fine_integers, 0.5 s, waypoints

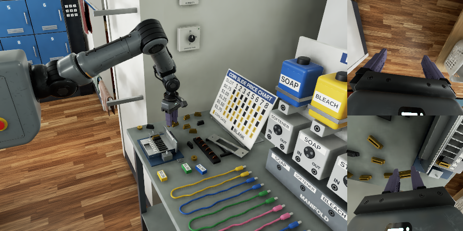R 159 -696 70, -1 -1 -100, -51 86 0, 31. L 580 58 34, 0 0 -100, 0 100 0, 94. Base. Camera -916 -289 786, 80 -31 -51, -37 -93 -1
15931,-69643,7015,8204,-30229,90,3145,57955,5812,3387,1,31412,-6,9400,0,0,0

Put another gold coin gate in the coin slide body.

10480,-63268,10900,3381,-31228,41,1,57926,5826,3376,1,31414,-1,9400,-8,12,3
